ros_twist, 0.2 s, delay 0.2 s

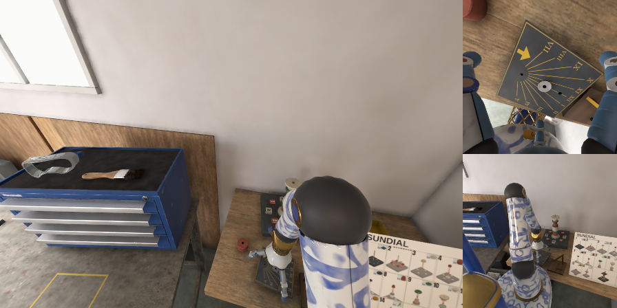R 367 78 44, 1 2 -100, -16 -99 -2, 142, tips 0 -98 136, 85 49 136, -85 49 136. Base. Camera 27 172 771, 82 19 -53, 23 -97 0

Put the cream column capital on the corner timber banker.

twist: {linear: {x: 0.001, y: 0.001, z: 0.003}, angular: {x: 0.00, y: 0.00, z: 0.00}}
gripper: {position: 0.142}
thumb: {thumb_x: 0.000, thumb_y: 0.000, thumb_z: 0.000}
index: {index_x: -0.011, index_y: -0.007, index_z: 0.008}
middle: {middle_x: 0.004, middle_y: -0.002, middle_z: 0.005}
cmd_vel: {linear: {x: 0.000, y: 0.000}, angular: {z: 0.00}}
